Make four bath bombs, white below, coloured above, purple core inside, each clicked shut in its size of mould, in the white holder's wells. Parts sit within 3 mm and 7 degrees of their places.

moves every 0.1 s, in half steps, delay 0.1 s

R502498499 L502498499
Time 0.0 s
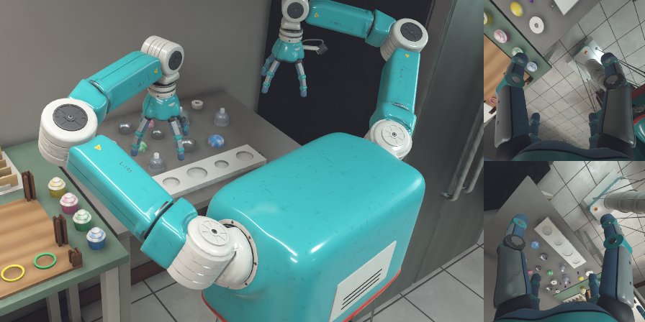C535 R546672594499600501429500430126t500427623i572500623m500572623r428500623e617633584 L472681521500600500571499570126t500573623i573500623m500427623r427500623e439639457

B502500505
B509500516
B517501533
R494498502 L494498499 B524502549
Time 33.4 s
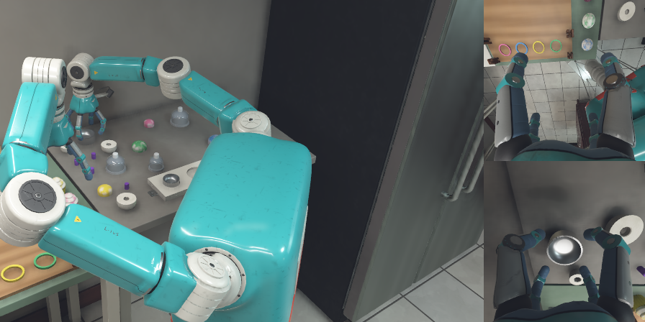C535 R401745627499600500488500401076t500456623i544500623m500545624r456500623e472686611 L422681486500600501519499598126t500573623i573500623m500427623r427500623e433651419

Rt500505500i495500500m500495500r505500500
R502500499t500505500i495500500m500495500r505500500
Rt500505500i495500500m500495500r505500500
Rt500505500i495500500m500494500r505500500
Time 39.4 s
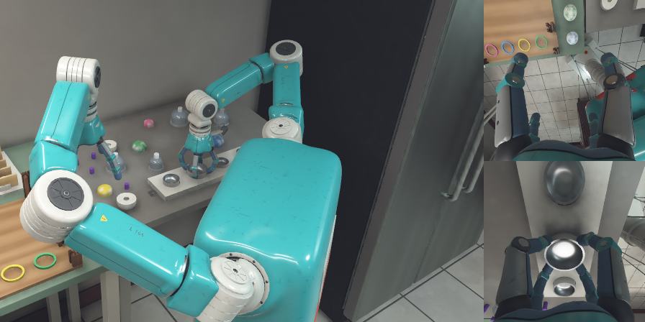C535 R492746590499600501488501401054t500467623i533500623m500534623r466500623e550672627 L436681490500600501526499597126t500573623i573500623m500427623r427500623e443651422

R500494500t500498500i501500500m500501500r499500500
R500492500t500497500i503500500m500503500r498500500
R502484499t500497500i504500500m500504500r497500500
R501476497t500493500i508500500m500507500r492500500
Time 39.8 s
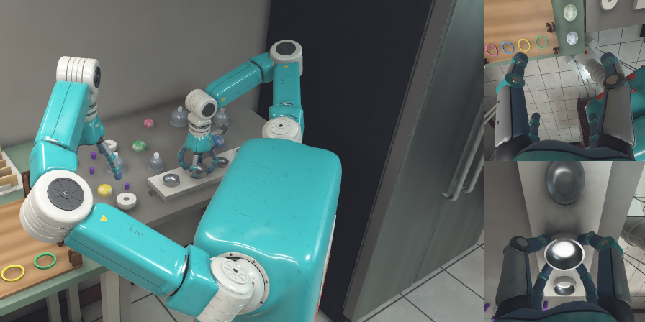C535 R491746590499600501488501401058t500465623i535500623m500536624r464500623e550672627 L436681490500600501526499597126t500573623i573500623m500427623r427500623e443651422

R486466486t500492500i508500500m500507500
R466460470
R445466450
R430476438
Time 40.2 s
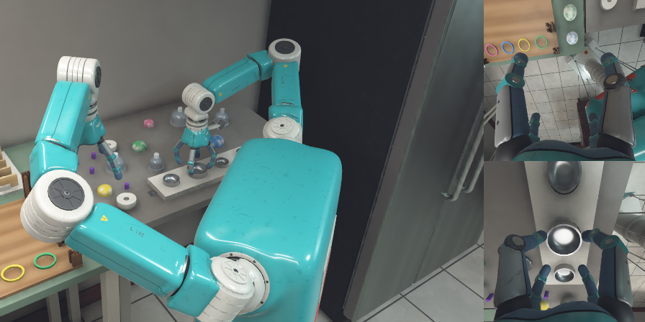C535 R488739587499600501488501401073t500457623i543500623m500543624r457500623e546671627 L437681490500600501526499597126t500573623i573500623m500427623r427500623e443651422

R424486433e387498482
R426492432
R426498432
R424502433
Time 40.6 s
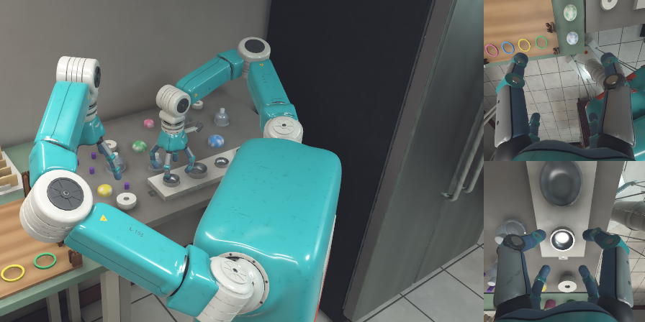C535 R472736573499600501488501401075t500456623i544500623m500544623r456500623e522671623 L436681490500600501526499597126t500573623i573500623m500427623r427500623e443651422

R424508433
R428512435
R437516441
R447518453
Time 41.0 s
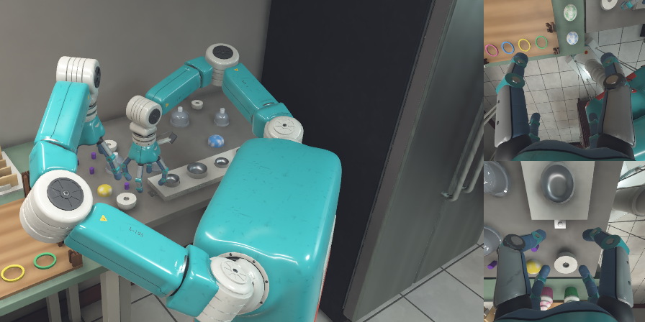C535 R455738558500600501488501401075t500456623i544500623m500544623r456500623e501674613 L436681490500600501526499597126t500573623i573500623m500427623r427500623e443651422

R465516468
R482512483
R494506492
hold
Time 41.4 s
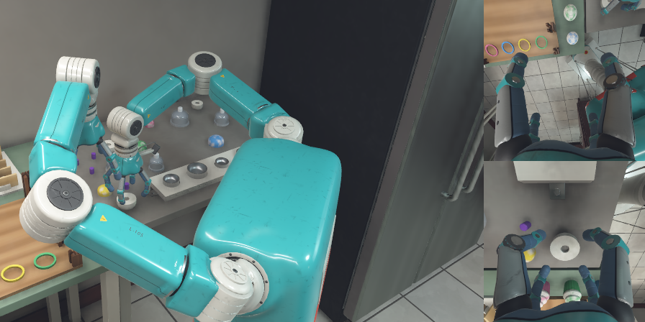C535 R446742551500600501488501401075t500456623i544500623m500544623r456500623e492677606 L436681490500600501526499597126t500573623i573500623m500427623r427500623e443651422

hold
hold
R501506502t500505500i495500500m500495500r505500500
R503518501501498502500
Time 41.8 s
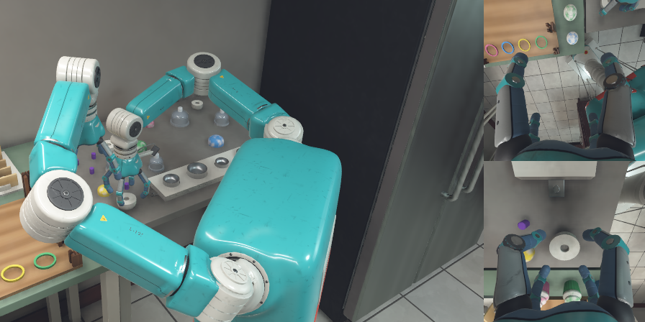C535 R446742550499600500488500401075t500456623i544500623m500544623r456500623e492678606 L436681490500600501526499597126t500573623i573500623m500427623r427500623e443651422

R502520499t500505500i495500500r505500500
R502516499t500505500i495500500m500495500r505500500
R500508500t500505500i495500500m500495500r505500500
Rt500505500i495500500m500494500r506500500
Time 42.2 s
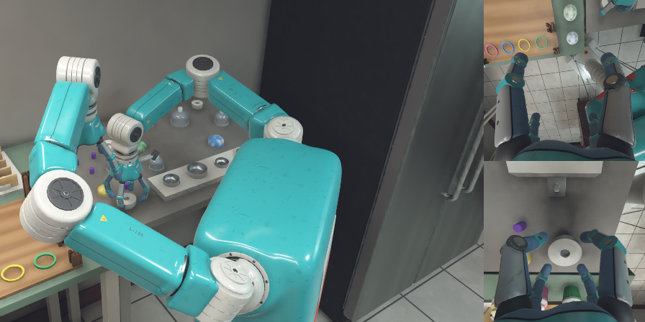C535 R446746551499600501488501401064t500461623i539500623m500539624r461500623e491680606 L436681490500600501526499597126t500573623i573500623m500427623r427500623e443651422

Rt500505500i495500500m500494500r506500500
Rt500505500i495500500m500494500r506500500
Rt500505500i495500500m500494500r506500500
Rt500505500i495500500m500494500r506500500
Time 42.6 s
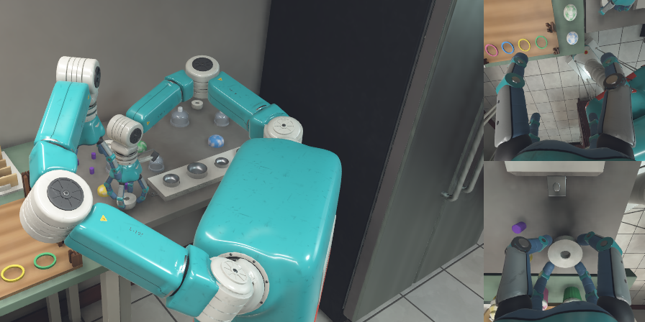C535 R446747551499600501488501401052t500468623i533500623m500533624r468500624e491680606 L436681490500600501526499597126t500573623i573500623m500427623r427500623e443651422

Rt500501500i499500500m500497499r502500499
R503496501t500505498i492500498m500491497r508500497
R503488501t500510496i486500495m500485494r515500494
R506476501t500513495i482500493m500481493r518500493
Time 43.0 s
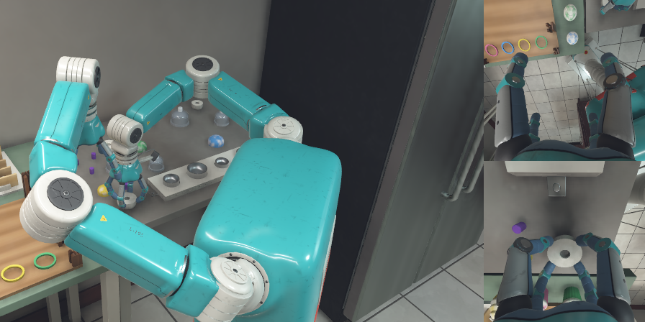C535 R446747551499600501488501401048t500469623i532500623m500531623r470500623e491680606 L436681490500600501526499597126t500573623i573500623m500427623r427500623e443651422

R519464514t500512496i483500494
R537456531r517500494
R555456547e559470542
R568460558e577472550
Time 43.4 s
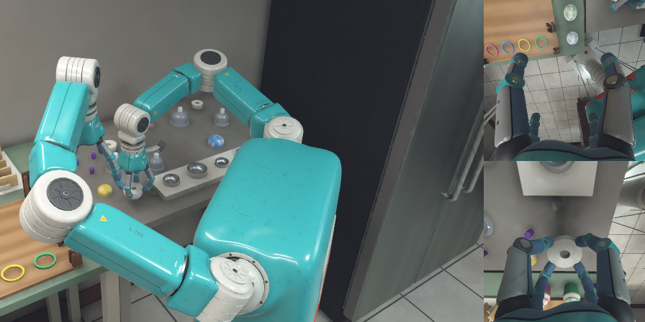C535 R451739555498600501488501401046t500470623i531500623m500530623r471500623e496676609 L436681490500600501526499597126t500573623i573500623m500427623r427500623e443651422

R575468563e589474551
R578474566
R578476566
R578480566
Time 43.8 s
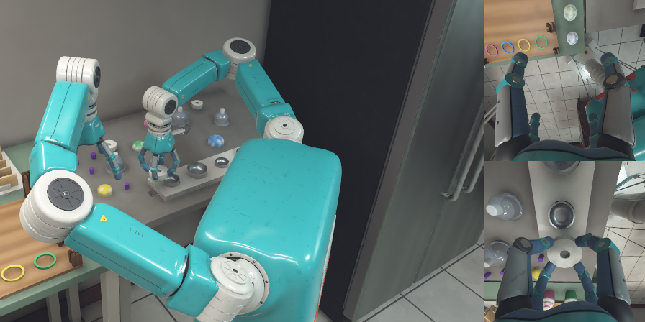C535 R467733569498600501488501401046t500470623i531500623m500530623r471500623e515671620 L436681490500600501526499597126t500573623i573500623m500427623r427500623e443651422

R578484566
R577486564
R569490557
R558496548
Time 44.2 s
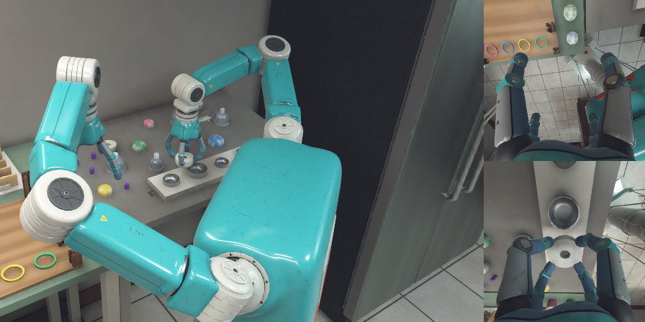C535 R484731583498600501488501401046t500470623i531500623m500530623r471500623e539669626 L436681490500600501526499597126t500573623i573500623m500427623r427500623e443651422

R539498534
R523500521
R511500509
R504498502
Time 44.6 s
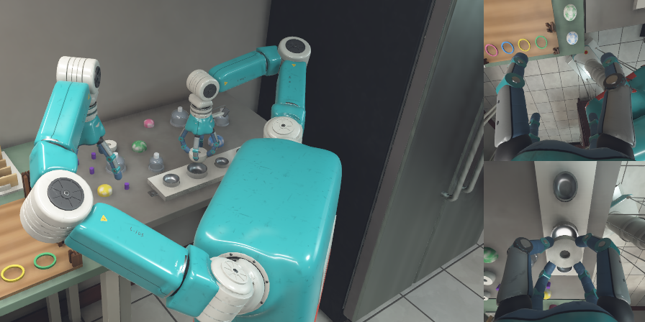C535 R492731590499600501489501401046t500470623i531500623m500530623r471500623e554669626 L436681490500600501526499597126t500573623i573500623m500427623r427500623e443651422

hold
hold
R499520498
R496542498499500498500
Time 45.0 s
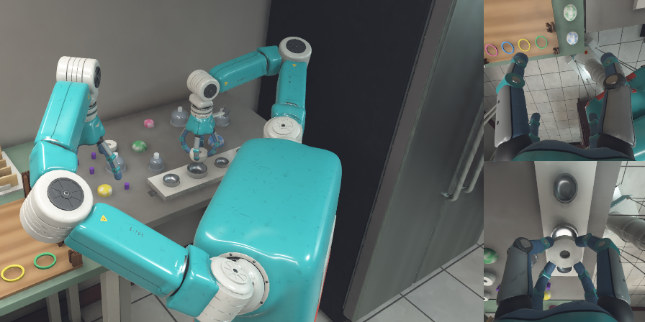C535 R492731590498600501488501401046t500470623i531500623m500530623r471500623e554669626 L436681490500600501526499597126t500573623i573500623m500427623r427500623e443651422

R498544497
R499534498
R502524499
R502518499
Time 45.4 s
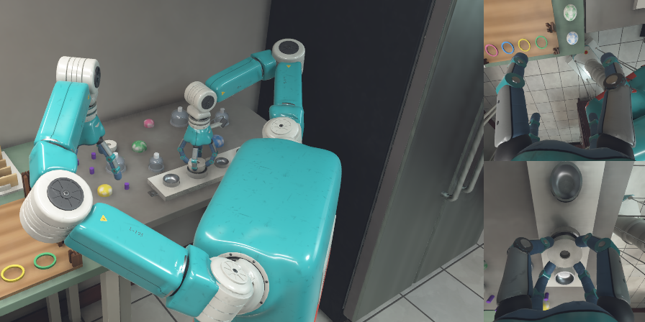C535 R491741590500600501489501401046t500470623i531500623m500530623r471500623e551671627 L436681490500600501526499597126t500573623i573500623m500427623r427500623e443651422

R502512499
R502506499
hold
hold
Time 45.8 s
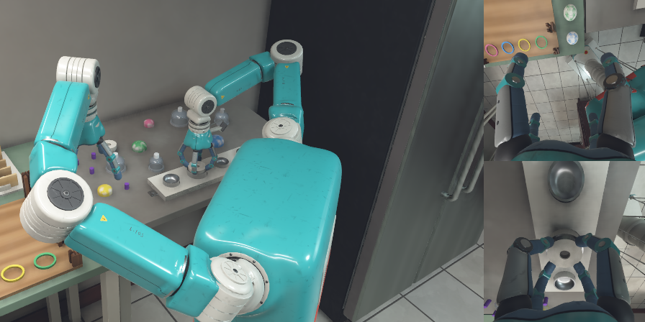C535 R491743590499600501488501401046t500470623i531500623m500530623r471500623e550672627 L436681490500600501526499597126t500573623i573500623m500427623r427500623e443651422

Rt500506499i491500498m500491498r509500498
Rt500501500i499500500m500499500r501500500
R503496501t500499500i501500500m500501500r499500500
R503494501t500497500i503500500m500503500r497500500
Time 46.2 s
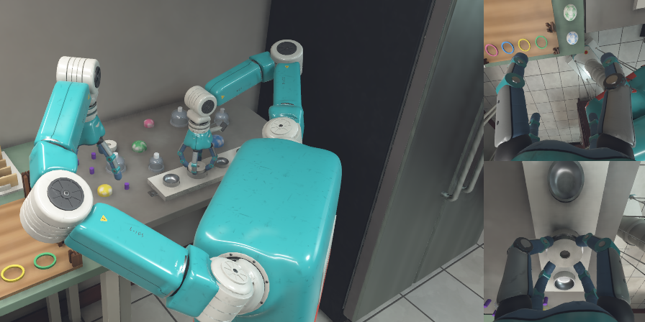C535 R491743590499600501489501401048t500469623i532500623m500531623r470500623e550672627 L436681490500600501526499597126t500573623i573500623m500427623r427500623e443651422

R500484500t500496500i504500500m500503500r497500500
R496474501m500503500r497500500
R474468512500502500500m500503500r496500500
R450466526500504500500t500498500
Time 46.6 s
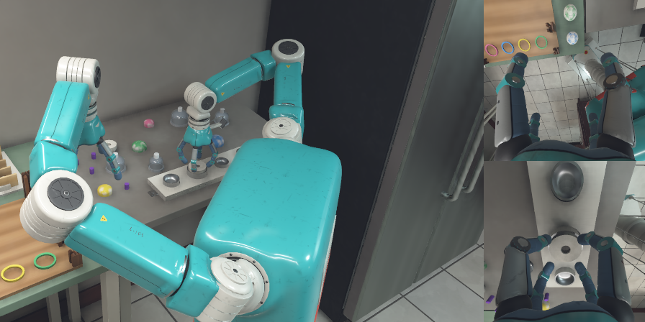C535 R490740590500600501488501401055t500465623i535500623m500534623r467500623e551671627 L436681490500600501526499597126t500573623i573500623m500427623r427500623e443651422

R427472539500506500500e454498499
R412480544500506500500e438498498
R407488548501506502500
R405494549501506502500
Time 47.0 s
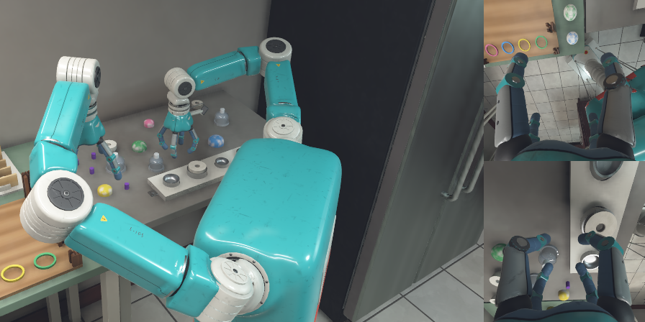C535 R473734599500600500484500401058t500464623i536500623m500536623r464500623e541671626 L436681490500600501526499597126t500573623i573500623m500427623r427500623e443651422

R405498549501506502500
R405498549501506502500
R408502549501506502500
R408506549501506502500
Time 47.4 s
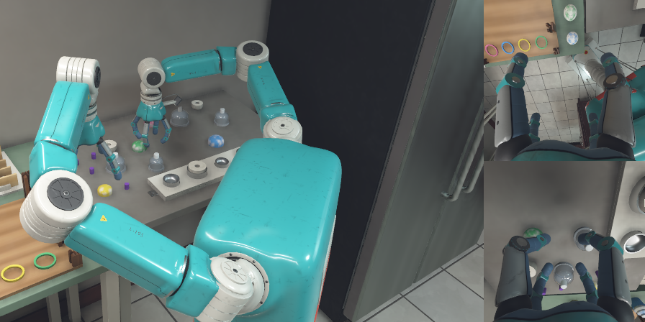C535 R452734609499600500480500402059t500464623i536500623m500536623r464500623e525674625 L436681490500600501526499597126t500573623i573500623m500427623r427500623e443651422

R407508548501506502500
R408512547501506502500
R418516543503506501500
R432516538
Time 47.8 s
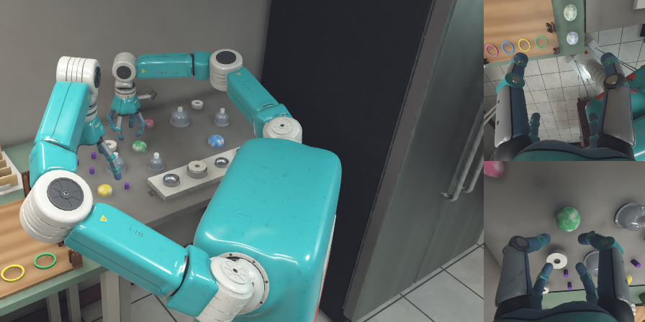C535 R432737620500600500476500403059t500464623i536500623m500536623r464500623e507679618 L436681490500600501526499597126t500573623i573500623m500427623r427500623e443651422

R455514526501502502500
R476510514501502502500
R491504508501502502500
hold
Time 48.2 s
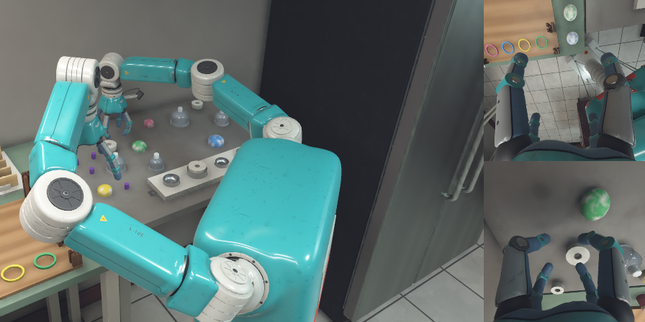C535 R423740624499600500474500403059t500464623i536500623m500536623r464500623e495684610 L436681490500600501526499597126t500573623i573500623m500427623r427500623e443651422

hold
hold
hold
hold
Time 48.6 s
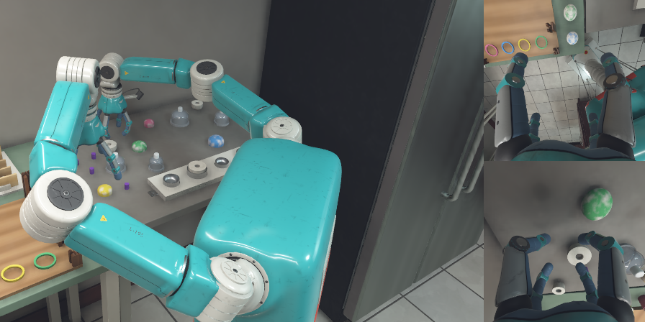C535 R423741625499600500474500403059t500464623i536500623m500536623r464500623e495685610 L436681490500600501526499597126t500573623i573500623m500427623r427500623e443651422

R502496499
hold
hold
R502496499 B504500505
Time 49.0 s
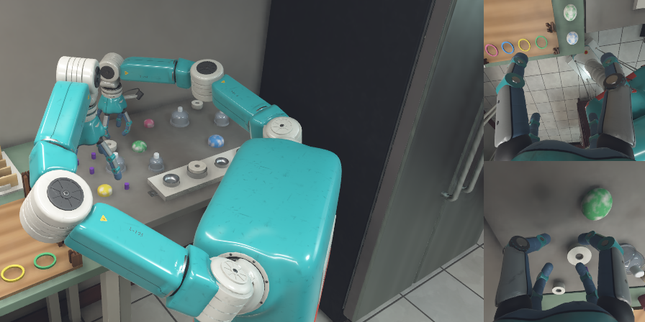C535 R423741625499600500474500403059t500464623i536500623m500536623r464500623e495685610 L436681490500600501526499597126t500573623i573500623m500427623r427500623e443651422

B514500519
B525501536
R493500497 L493500497 B531502547
R495500496 B530503544
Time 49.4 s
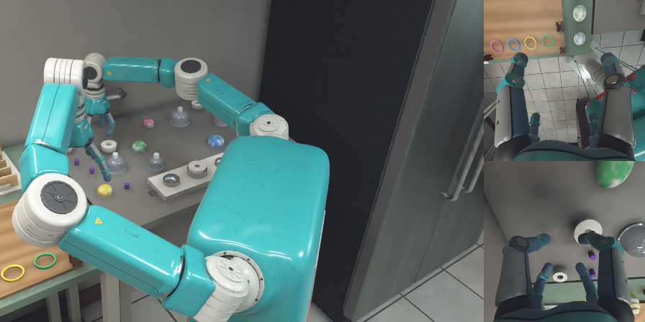C535 R406740618499600500481500402059t500464623i536500623m500536623r464500623e483685609 L429681485500600501519499598126t500573623i573500623m500427623r427500623e440651419

B522504526
hold
R512492507 L512494504
R511492505
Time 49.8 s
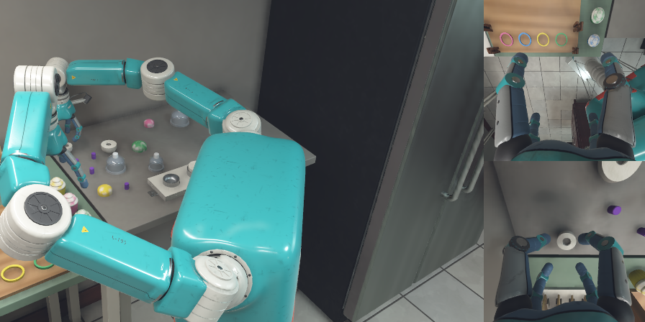C535 R390741611499600500487500401059t500464623i536500623m500536623r464500623e462685606 L421681480501600501513499599126t500573623i573500623m500427623r427500623e438651412

hold
R496502498
hold
hold
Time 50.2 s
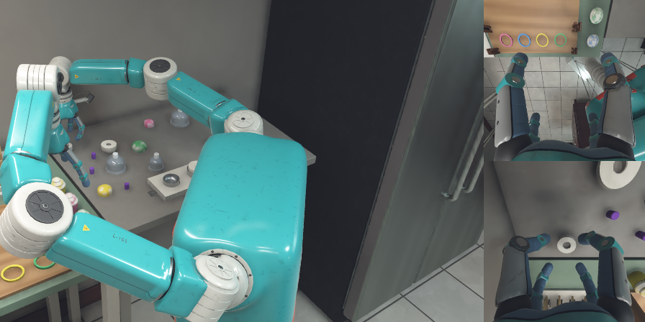C535 R390741611499600500488500401059t500464623i536500623m500536623r464500623e463685606 L421681480500600501513499599126t500573623i573500623m500427623r427500623e437651413

hold
hold
hold
R502518496t500505500i495500500m500494500r505500500 B500500500
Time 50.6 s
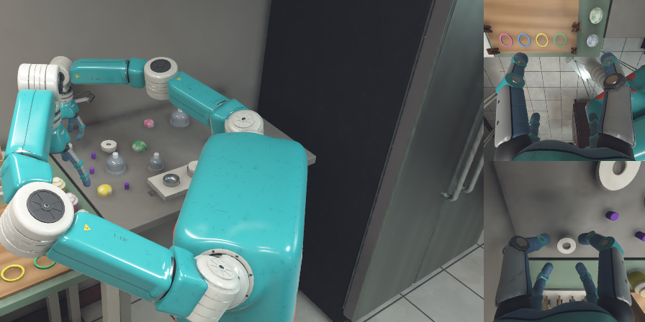C535 R390741611499600500487500401059t500464623i536500623m500536623r464500623e463685607 L421681480500600501513499599126t500573623i573500623m500427623r427500623e437651413

R502540492
R501538494t500505500i495500500r505500500
R502522499t500505500i495500500m500494500r505500500
R502506499t500505500i495500500m500494500r505500500
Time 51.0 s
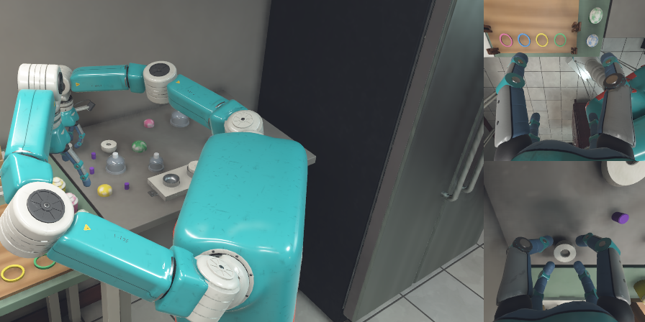C535 R390748610499600500488500401048t500469623i531500623m500531623r469500623e463688607 L421681480500600501513499599126t500573623i573500623m500427623r427500623e437651413

Rt500505500i495500500m500494500r505500500
Rt500505500i495500500m500494500r505500500
Rt500505500i495500500m500494500r505500500
Rt500505500i495500500m500494500r505500500
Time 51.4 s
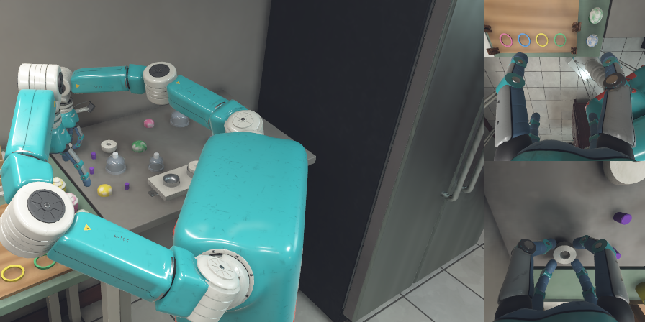C535 R390748610499600500488500401035t500475623i526500623m500524624r474500623e463688607 L422681480500600501513499599126t500573623i573500623m500427623r427500623e437651413

Rt500505500i495500500m500494500r505500500
Rt500500499i495500500m500499499r505500500
R503496501t500502499i498500499m500496498r502500499
R503488501t500507498i492500497m500490496r508500497
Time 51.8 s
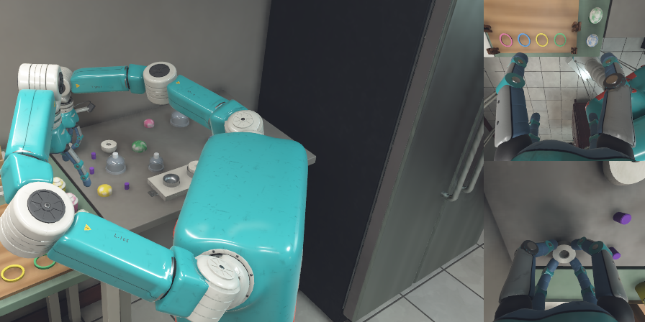C535 R390748610499600500488500401032t500477624i522500624m500522624r478500624e463688607 L422681480500600501513499599126t500573623i573500623m500427623r427500623e437651413

R507476500t500511496i487500494m500484493r513500494
R527464497500498500500t500513494i483500492m500480491r517500492
R552458494500496500500t500513494m500481491
R577458492
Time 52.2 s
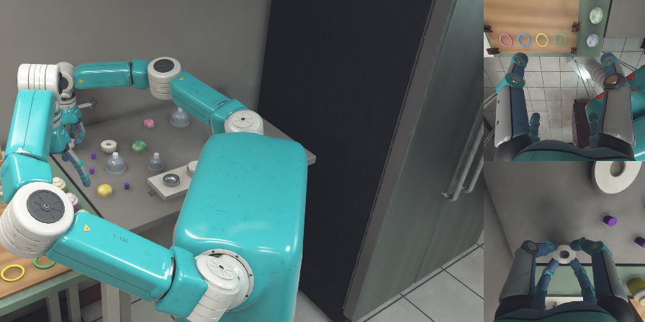C535 R394743610499600500488500401028t500479623i521500623m500520623r479500623e465686609 L421681480500600501513499599126t500573623i573500623m500427623r427500623e437651413

R593460491497496499500
R602464490497494499500
R603470489
R603474489499496498500
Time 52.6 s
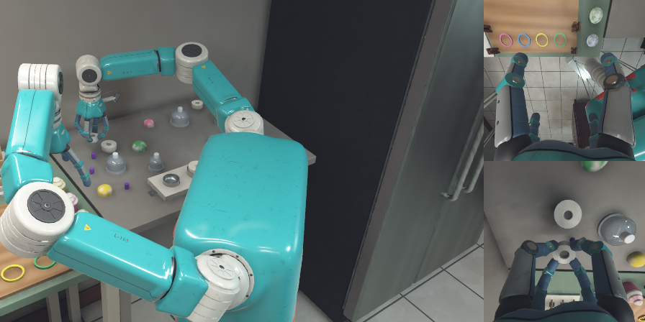C535 R414736608499600500492500400028t500479623i521500623m500520623r479500623e482678622 L422681480500600501513499599126t500573623i573500623m500427623r427500623e437651413

R603476489499494498500
R603478489499494498500
R604482491500494500500
R604486491500494500500
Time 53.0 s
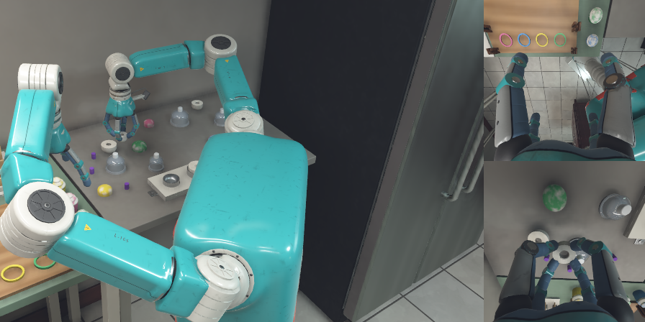C535 R436731606499600500495500400028t500479623i521500623m500520623r479500623e502673629 L422681480500600501513499599126t500573623i573500623m500427623r427500623e437651413

R606486489499496498500
R605490488499496498500
R602496490499494498500
R591502492
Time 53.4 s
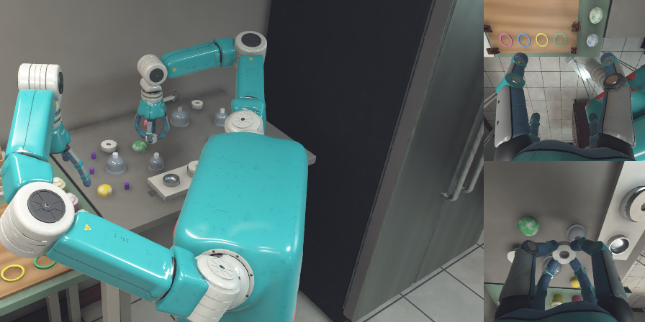C535 R458730603499600500499500400028t500479623i521500623m500520623r479500623e523669631 L422681480500600501513499599126t500573623i573500623m500427623r427500623e437651413

R577506492500496500500
R552508494
R529508497e526504495
R513506498499500498500
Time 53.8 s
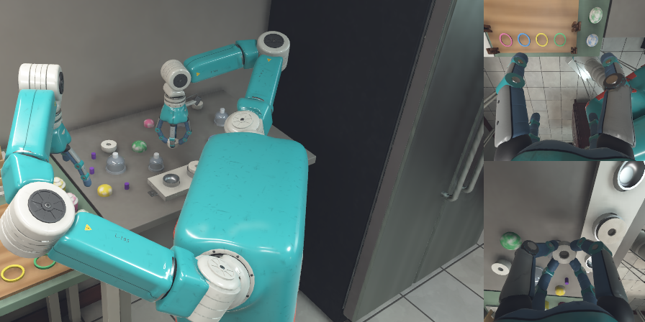C535 R473732602499600500501501400028t500479623i521500623m500520623r479500623e539667628 L422681480500600501513499599126t500573623i573500623m500427623r427500623e437651413

R504500499
hold
hold
hold
hold
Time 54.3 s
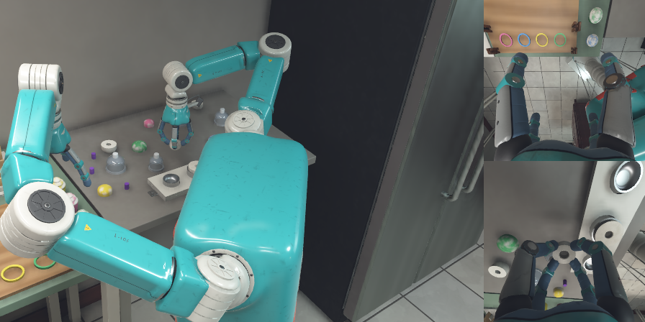C535 R474733602499600500501500400028t500479623i521500623m500520623r479500623e541668628 L422681480500600501513499599126t500573623i573500623m500427623r427500623e437651413

R500498500
R500500500
hold
R501498502
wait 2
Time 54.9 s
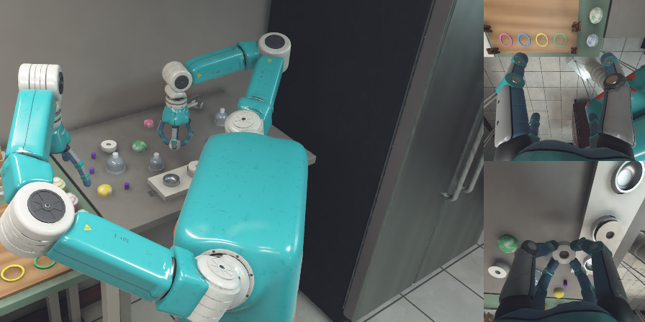C535 R473733602499600500501500400028t500479623i521500623m500520623r479500623e540668628 L422681480500600501513499599126t500573623i573500623m500427623r427500623e437651413

B496500496
B483500484
B469501470
R513494498 B460500464
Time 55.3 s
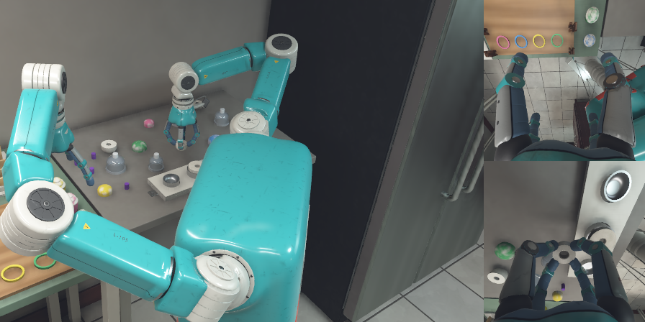C535 R482733603500600500498500400028t500479623i521500623m500520623r479500623e547668627 L425682482501600501516499599126t500573623i573500623m500427623r427500623e439651414

R506496498 L507494500 B459498463
B468497465
B484497474
hold
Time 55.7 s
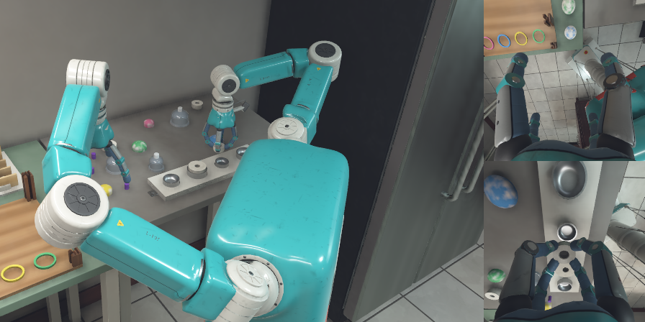C535 R508733603499600500489500401028t500479623i521500623m500520623r479500623e575668621 L442681488500600501524499597126t500573623i573500623m500427623r427500623e449651419

R493498500 L492502498
hold
L508494497
hold
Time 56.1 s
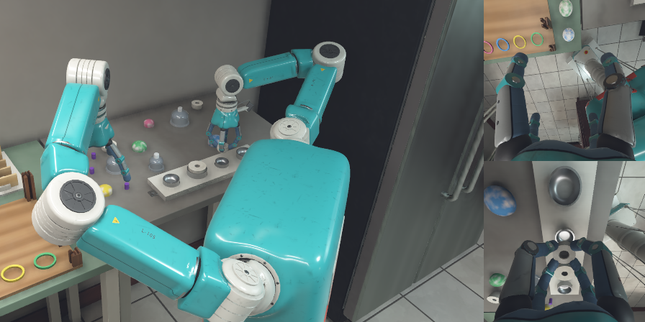C535 R510733604499600500488500401028t500479623i521500623m500520623r479500623e579668620 L442681489500600501526499597126t500573623i573500623m500427623r427500623e448651421

hold
R498522497 B500500500
R499542496
R501544497
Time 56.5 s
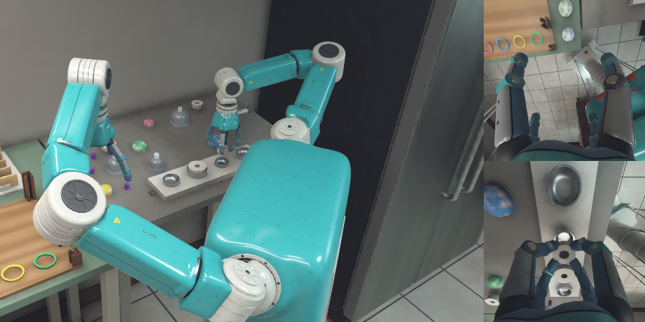C535 R509736603499600500488500401028t500479623i521500623m500520623r479500623e579668620 L442681489500600501526499597126t500573623i573500623m500427623r427500623e448651421

R502536499
R502526499
R502518499
R502510499
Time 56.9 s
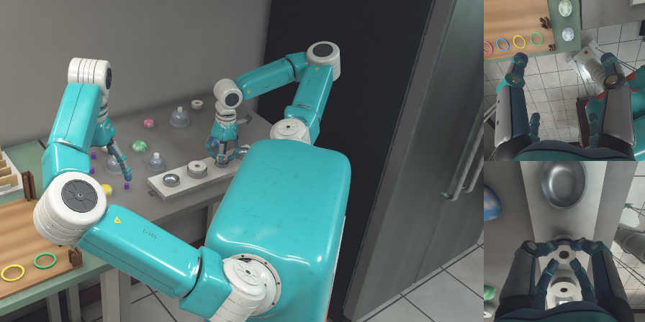C535 R509744603499600500488500401028t500479623i521500623m500520623r479500623e576668621 L442681489500600501526499597126t500573623i573500623m500427623r427500623e448651421

R500506500
hold
Rm500482492
hold
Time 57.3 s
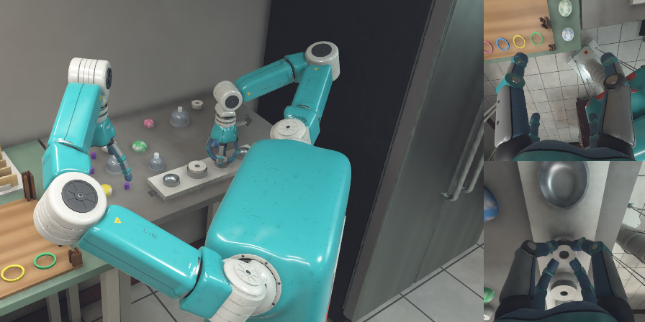C535 R509745603499600500488500401028t500479623i521500623m500520623r479500623e575668622 L442681489500600501526499597126t500573623i573500623m500427623r427500623e448651421

hold
Rt500506498i491500497m500491497r508500497
R503498501t500501500i499500500m500499500r501500500
R503496501t500498500i501500500m500501500r499500500
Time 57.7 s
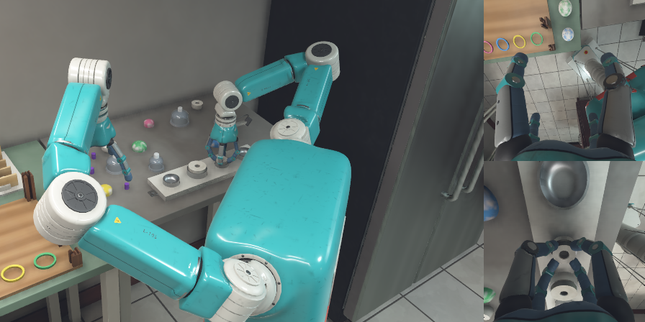C535 R509745603499600500488500401029t500478623i521500623m500521623r479500623e575668622 L442681489500600501526499597126t500573623i573500623m500427623r427500623e448651421

R502494499t500497500i503500500m500502500r497500500
R500484500t500496499i504500499m500503499r497500499
R496474501t500493500i508500500m500509500r492500500
R475462502t500485500i515500500m500517500r484500500
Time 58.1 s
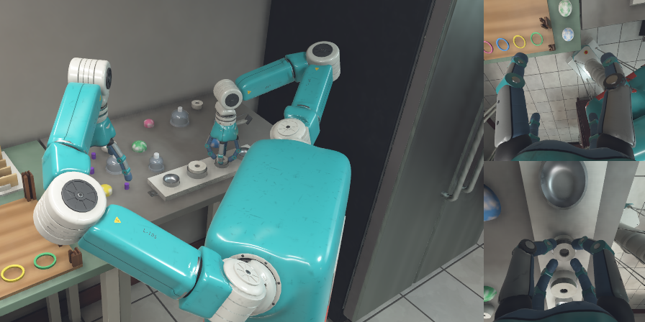C535 R509743603499600500488500401036t500474623i525500623m500523623r476500623e576668622 L442681489500600501526499597126t500573623i573500623m500427623r427500623e448651421

R450454507t500485500i515500500m500517500r484500500
R421460512
R402474512502500499500i506500500r494500500
R393484513t500499500
